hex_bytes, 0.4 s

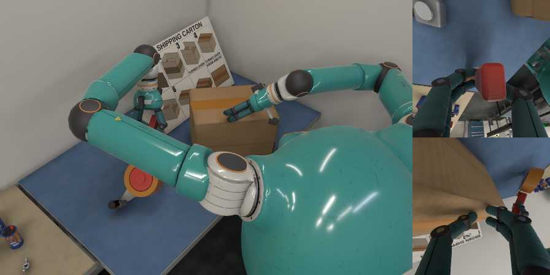R 78 754 903, -74 64 22, -48 -28 -83, 14, tips 0 -16 145, 12 16 146, -12 15 147. L -171 784 836, -1 94 -34, 93 -12 -36, 16, tips 0 17 145, 12 -17 147, -12 -16 145. Base. Camera 1786, 0 69 73, 100 0 0

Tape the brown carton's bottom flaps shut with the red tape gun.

800800800800800800D5C800800800800800800800800800AAC7FD9AF868845784FD7800800800800800800800800800800800800
